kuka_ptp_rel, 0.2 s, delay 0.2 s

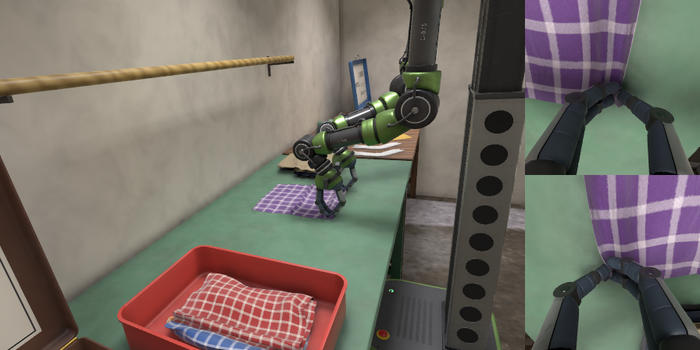R joints -32 3 71 20 -108 31, 333 -21 17, 1 1 -100, 100 3 1, 0, tips 0 -10 145, 12 1 146, -12 2 145. L joints -3 -6 81 3 -114 5, 328 205 18, 1 1 -100, -100 -3 -1, 0, tips 0 14 145, 12 1 145, -12 -3 146. Torso joints 782. Base. Camera 41 1173 521, 45 -83 -33, -89 -45 -10

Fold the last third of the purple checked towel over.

R: PTP_REL {A1 -0.50, A2 -1.37, A3 3.55, A4 -1.01, A5 0.12, A6 0.87}
L: PTP_REL {A1 0.25, A2 -1.78, A3 3.64, A4 0.03, A5 0.95, A6 -0.40}
